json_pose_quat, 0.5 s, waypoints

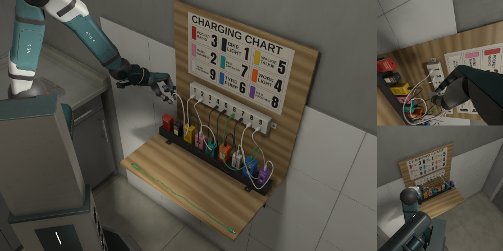R 135 -465 1128, -33 -47 -82, 68 -72 14, 2, tips 16 34 124, 16 57 126, 7 45 63. Base. Camera -958 -345 1989, 73 -12 -67, -17 -99 0
{"arm": {"position": [0.135, -0.465, 1.128], "rotation": [0.169, 0.894, 0.335, -0.246], "gripper": 0.002, "thumb": [0.016, 0.034, 0.124], "index": [0.016, 0.057, 0.126], "middle": [0.007, 0.045, 0.063]}, "base": [0.000, 0.000, 0.000]}

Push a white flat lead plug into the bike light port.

{"arm": {"gripper": 0.000, "thumb": [0.016, 0.045, 0.121], "index": [0.018, 0.046, 0.122], "middle": [0.007, 0.045, 0.062]}, "base": [0.078, -0.006, -0.139]}
